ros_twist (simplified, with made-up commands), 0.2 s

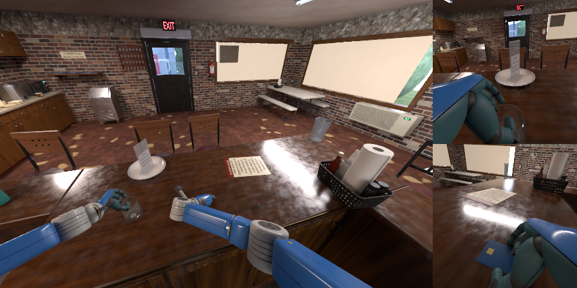R 632 74 1022, 55 17 -82, 29 -96 0, 34, tips 16 13 110, 15 81 111, 6 44 74. L 553 390 1127, 46 -43 -78, -77 -63 -11, 18, tips 17 -24 106, 17 -70 107, 6 -44 74. Base. Head 0 31. Camera 142 4 1673, 85 0 -52, 0 -100 0

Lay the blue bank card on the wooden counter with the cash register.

right_twist: {linear: {x: 0.000, y: 0.001, z: 0.004}, angular: {x: 0.00, y: 0.00, z: 0.00}}
right_gripper: {position: 0.035}
right_thumb: {thumb_x: 0.000, thumb_y: 0.000, thumb_z: 0.000}
right_index: {index_x: -0.005, index_y: -0.001, index_z: 0.002}
right_middle: {middle_x: 0.000, middle_y: 0.000, middle_z: 0.000}
left_twist: {linear: {x: 0.000, y: 0.000, z: 0.000}, angular: {x: 0.00, y: 0.00, z: 0.00}}
left_gripper: {position: 0.018}
left_thumb: {thumb_x: 0.000, thumb_y: 0.000, thumb_z: 0.000}
left_index: {index_x: 0.000, index_y: 0.000, index_z: 0.000}
left_middle: {middle_x: 0.000, middle_y: 0.000, middle_z: 0.000}
cmd_vel: {linear: {x: 0.000, y: 0.000}, angular: {z: 0.00}}
head: {pan: 0.00, tilt: 0.00}
